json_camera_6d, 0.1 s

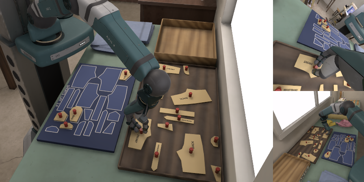R 15 128 908, 27 78 56, -77 -18 62, 16, tips 15 31 124, 24 62 125, 6 62 125. Base. Camera 738, 0 -74 -67
{"arm": {"position": [0.015, 0.128, 0.908], "rotation": [-0.585, 0.595, -0.551, -0.766, -0.182, 0.617], "gripper": 0.016, "thumb": [0.015, 0.031, 0.124], "index": [0.024, 0.062, 0.125], "middle": [0.006, 0.062, 0.125]}, "base": [0.000, 0.000, 0.000]}

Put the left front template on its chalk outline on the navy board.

{"arm": {"position": [0.015, 0.131, 0.910], "rotation": [-0.585, 0.594, -0.552, -0.766, -0.181, 0.617], "gripper": 0.016, "thumb": [0.015, 0.031, 0.124], "index": [0.024, 0.062, 0.125], "middle": [0.006, 0.063, 0.125]}, "base": [0.000, 0.000, 0.000]}
